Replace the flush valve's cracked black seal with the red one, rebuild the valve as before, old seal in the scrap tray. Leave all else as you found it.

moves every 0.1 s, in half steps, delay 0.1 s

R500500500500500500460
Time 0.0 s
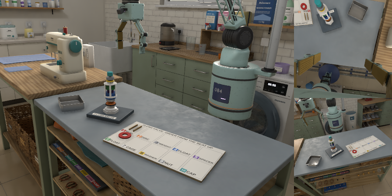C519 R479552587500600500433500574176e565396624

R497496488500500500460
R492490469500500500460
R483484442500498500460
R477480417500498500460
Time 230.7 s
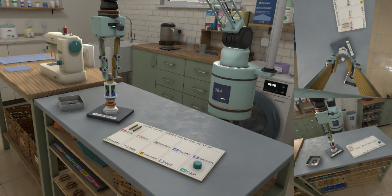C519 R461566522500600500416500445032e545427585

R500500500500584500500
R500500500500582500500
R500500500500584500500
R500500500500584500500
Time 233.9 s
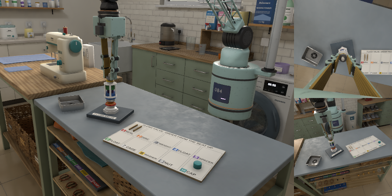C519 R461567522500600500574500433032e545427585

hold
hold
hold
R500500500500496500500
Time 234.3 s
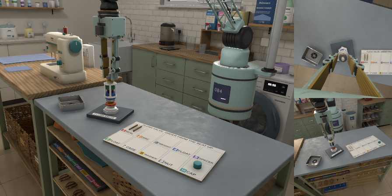C519 R461567522500600500574500433045e545427585

R500500500500482500500
R500500500500466500500
R500500500500444500500
R500500500500426500500
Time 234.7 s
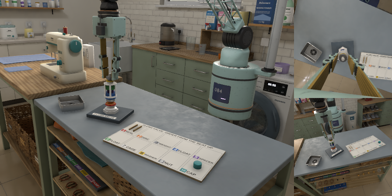C519 R461567522500600500584500446045e545427585

R500500500500416500500
R500500500500416500500
R500500500500416500500
R500500500500416500500
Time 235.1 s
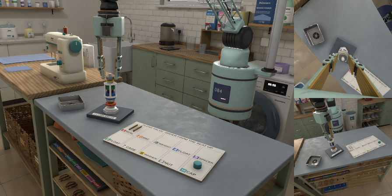C519 R461567522500600500600500503045e545427585

R500500500500416500500
R500500500500414500500
R500500500500414500500
R500500500500416500500
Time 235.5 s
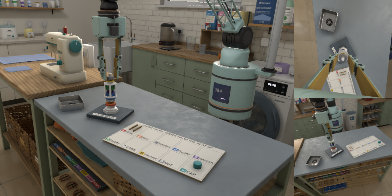C519 R461567522500600500580500560045e545427585

R500500500500416500500
R500500500500416500500
R500500500500416500500
R500500500500416500500
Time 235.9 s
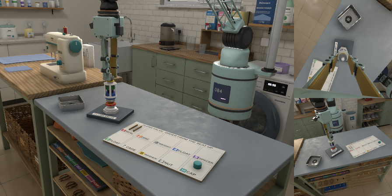C519 R461567522500600500531500595045e545427585

R500500500500416500500
R500500500500416500500
R500500500500416500500
R500500500500416500500
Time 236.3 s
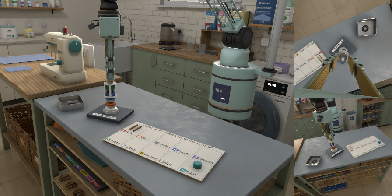C519 R461567522500600500472500596045e545427585

R500500500501416502500
R500502500501416502500
R500500500500416500500
R500500500500416500500
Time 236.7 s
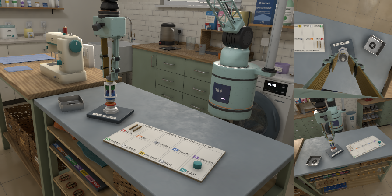C519 R461567522500600500422500562045e545427584

R500500500500416500500
R500500500500416500500
R500500500500414500500
R500500500500416500500
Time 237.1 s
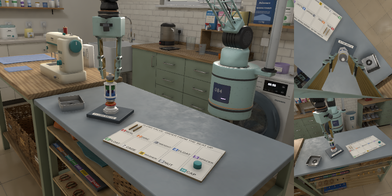C519 R461567522500600500400500506045e545427585

R500500500500416500500
R499500498500416500500
R500500500500416500500
R500500500500416500500
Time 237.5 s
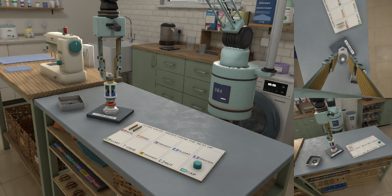C519 R461567522500600500415500448045e545427585

R500500500500416500500
R500500500500416500500
R500500500500416500500
R500500500500416500500
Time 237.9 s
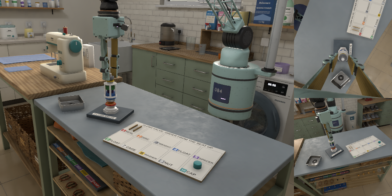C519 R461567522500600500459500409045e545427585

R500500500500418500500
R500500500500446500500
R500500500500478500500
hold
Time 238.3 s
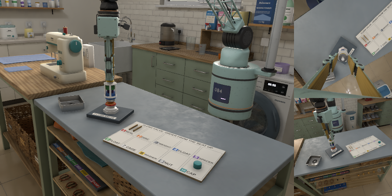C519 R461567522500600500506500400045e545427585

R500500500500502500460
R500500500500502500460
R500500500500500500460
R500500500500500500467
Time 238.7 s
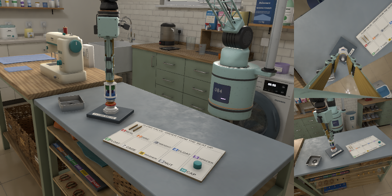C519 R461567522500600500505500400032e545427585

hold
hold
R500500500500504500500
R500500500500530500500
R500500500500562500500
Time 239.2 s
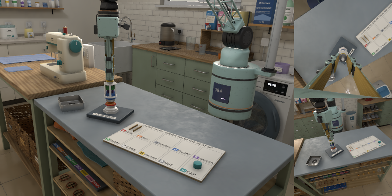C519 R461567522500600500505500400032e545427585

R500500500500580500500
R500500500500584500500
R500500500500584500500
R500500500500584500500
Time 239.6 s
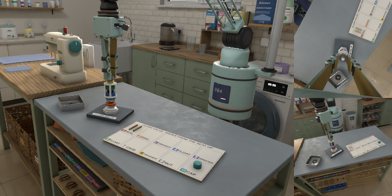C519 R461567522500600500455500411032e545427585

R500500500500584500500
R500500500500584500500
R500500500500584500500
R500500500500584500500
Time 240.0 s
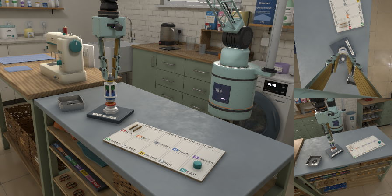C519 R461567522500600500412500452032e545427585

R500500500500584500500
R500500500500582500500
R500500500500582500500
R500500500500584500500
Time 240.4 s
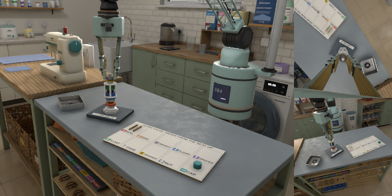C519 R461567522500600500400500510032e545427585

R500500500500584500500
R500500500500584500500
R500500500500584500500
R500500500500584500500
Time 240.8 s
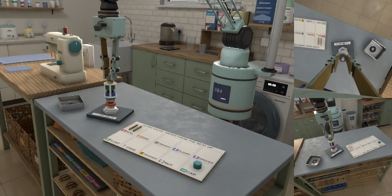C519 R461567522500600500424500564032e545427585

R500500500500584500500
R500500500500584500500
R500500500500584500500
R500500500500584500500
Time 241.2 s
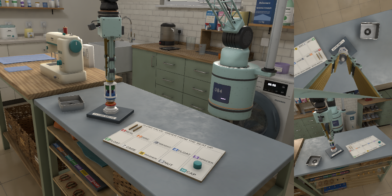C519 R461567522500600500474500597032e545427585

R500500500500584500500
R500500500500584500500
R500500500500584500500
R500500500500584500500
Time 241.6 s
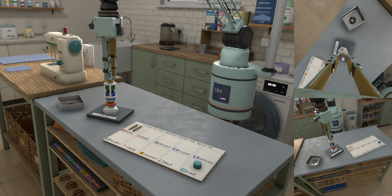C519 R461567522500600500534500594032e545427585

R500500500500584500500
R500500500500584500500
R500500500500584500500
R500500500500584500500
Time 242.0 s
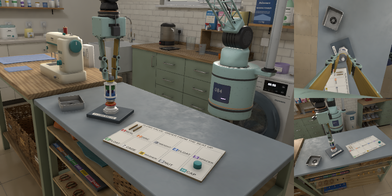C519 R461567522500600500581500558032e545427584

R500500500500584500500
R500500500500584500500
R500500500500582500500
R500500500500582500500
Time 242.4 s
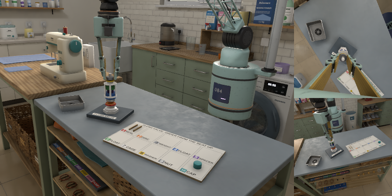C519 R461567522500600500600500502032e545427584

R500500500500584500500
R500500500500584500500
R500500500500566500500
R500500500500534500500
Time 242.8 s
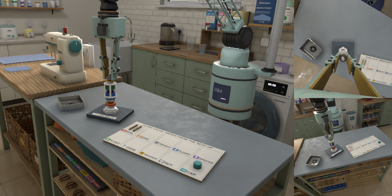C519 R461567522500600500584500445032e545427584

hold
hold
R500500500500500500513
hold
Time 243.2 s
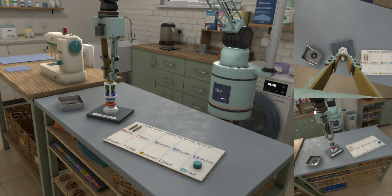C519 R461567522500600500574500433032e545427584

hold
hold
R500500500500498500500
R500500500500484500500
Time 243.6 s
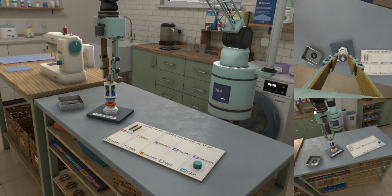C519 R461567522500600500574500433045e545427584

R500500500500466500500
R500500500500442500500
R500500500500426500500
R500500500500418500500
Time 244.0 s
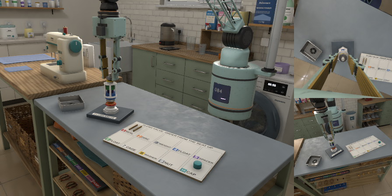C519 R461567522500600500588500452045e545427584

R500500500500416500500
R500500500500416500500
R500500500500416500500
R500500500500416500500
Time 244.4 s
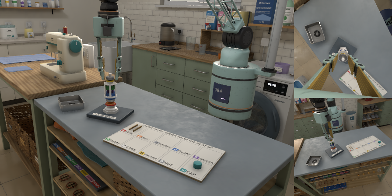C519 R461567522500600500600500510045e545427584

R500500500500416500500
R500500500500416500500
R500500500500416500500
R500500500500416500500
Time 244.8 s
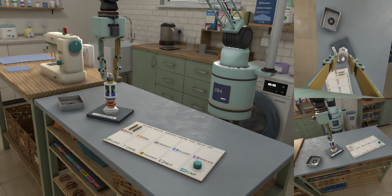C519 R461567522500600500576500565045e545427585

R500500500500418500500
R500500500500418500500
R500500500500416500500
R500500500500416500500
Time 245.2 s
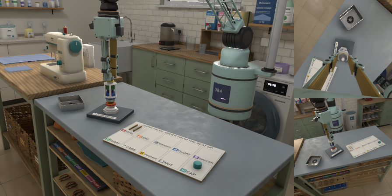C519 R461567522500600500526500596045e545427585

R500500500500416500500
R500500500500416500500
R500500500500416500500
R500500500500416500500
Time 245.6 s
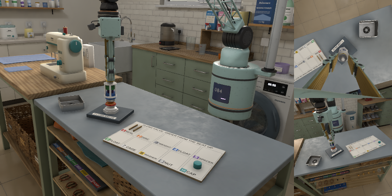C519 R461567522500600500466500594045e545427585

R500500500501416502500
R500500500501418502500
R500500500500418500500
R500500500500416500500
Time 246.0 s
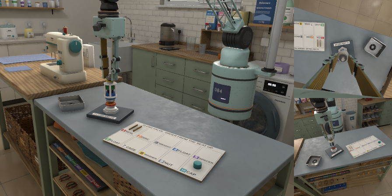C519 R461567522500600500419500558045e545427584

R500500500500416500500
R500500500500422500500
R500500500500450500500
R500500500500480500500
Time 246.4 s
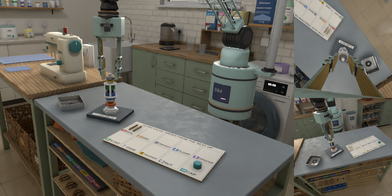C519 R461567522500600500400500503045e545427585

hold
R500500500500502500460
R500502500500502500460
R500500500500500500460
